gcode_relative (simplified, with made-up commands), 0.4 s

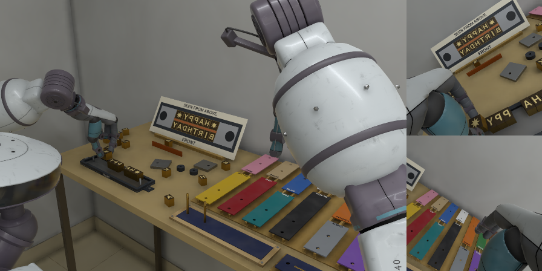R 650 -320 287, 0 0 -100, 100 0 0, 119, tips 21 -14 152, 30 130 154, 6 130 155. L 673 322 57, 3 0 -100, -100 -9 -3, 8, tips 22 -39 153, 24 -78 154, 9 -56 79. Base. Camera 25 -616 562, 71 59 -38, 64 -77 1

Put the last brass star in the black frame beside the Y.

T2 G91 G1 X-0.4 Y3.6 Z-10.6 A0.0 B0.0 C0.5 S0.0
